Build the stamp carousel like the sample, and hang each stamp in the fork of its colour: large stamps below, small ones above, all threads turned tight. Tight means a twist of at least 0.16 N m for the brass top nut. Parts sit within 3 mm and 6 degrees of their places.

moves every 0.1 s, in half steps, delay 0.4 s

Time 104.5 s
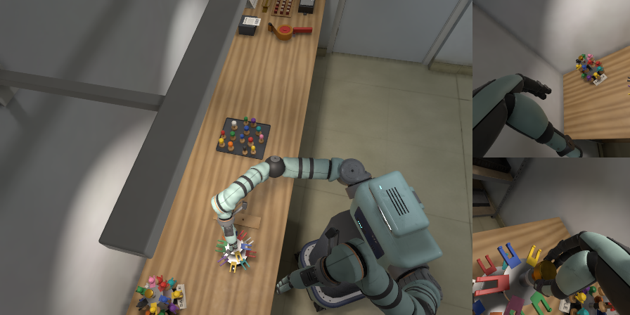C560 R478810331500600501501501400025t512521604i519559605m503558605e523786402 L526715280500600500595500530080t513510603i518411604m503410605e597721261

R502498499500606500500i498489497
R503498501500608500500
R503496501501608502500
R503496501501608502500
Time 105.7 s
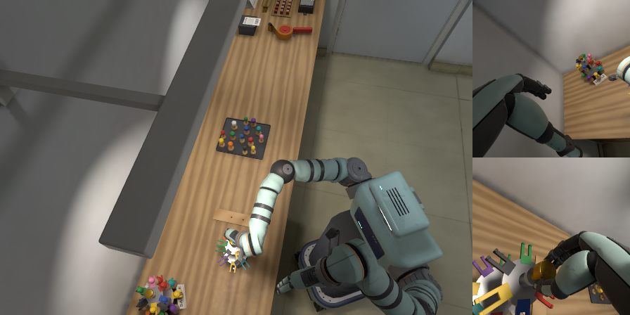C560 R478810331501600500435501576025t513520604i518558605m504557604e528760383 L527715280500600500595500530080t513510603i518411604m503410605e597721261

hold
Rt502514497i500491498
Rt501507499i500496499m500499500
R503496503500496500500t500499500i499500500m500499500
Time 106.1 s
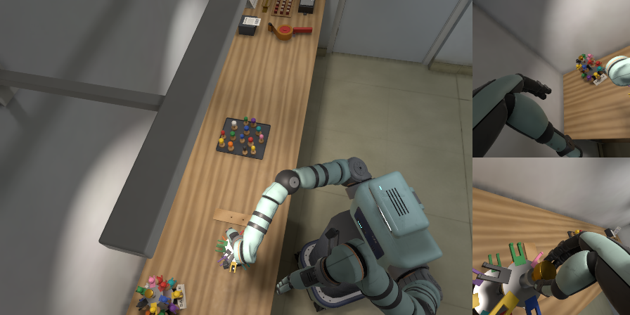C560 R478810331500600500457500591025t513520604i518558605m504558605e532758371 L526715280500600500595500530080t513510603i518411604m503410605e597721261

R503496503500494500500i499501500m500501500
R503498501500494500500t500499500i500502500m500502500
R503498501500472500500t500499500i500502500m500503500
R503498501500434500500t500498500i500503500m500503500
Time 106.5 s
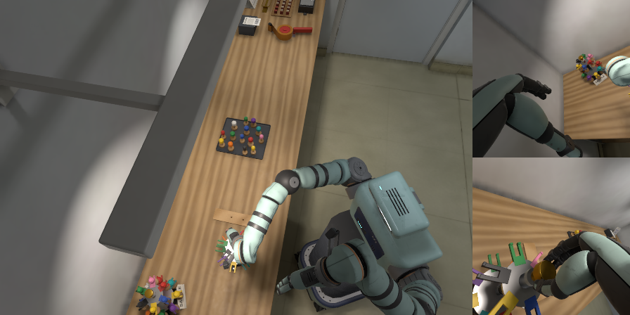C560 R478810331500600500457500590026t513520605i518559605m504558605e532758371 L526715280500600500595500530080t513510603i518411604m503410605e597721261

R501498504498406501500t500495500i500504500m500505500
R501498504497398499500
R503498503499398498500t500497500
R503498501500398500500i500501500
